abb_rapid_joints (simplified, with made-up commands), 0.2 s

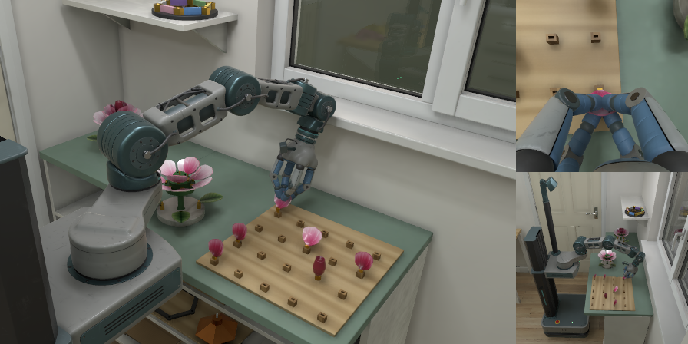R joints -30 45 67 47 6 88 -63, 618 -36 68, -37 9 -92, 70 68 -21, 4, tips 0 -10 156, 11 0 156, 0 13 158, -13 0 157. Torso joints 577. Base. Camera -416 -664 771, 73 51 -47, 59 -81 4
MoveAbsJ [-30.3,45.2,67.4,47.2,6.2,87.8,-63.1], v10, fine, tool0;
g_MoveTo 3.5;
Set_thumb [0.0,-9.9,156.4];
Set_index [10.7,0.0,155.9];
Set_middle [0.0,12.6,157.7];
Set_ring [-12.7,0.0,156.9];
Set_torso [577.5];
Set_base [0.0,0.0,0.0];

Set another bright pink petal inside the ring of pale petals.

MoveAbsJ [-30.0,44.8,66.1,47.9,6.6,88.5,-63.4], v50, fine, tool0;
g_MoveTo 0.0;
Set_thumb [0.0,9.8,143.5];
Set_index [-16.4,0.0,137.2];
Set_middle [0.0,-20.9,134.0];
Set_ring [18.0,0.0,136.0];
Set_base [0.2,0.0,0.0];
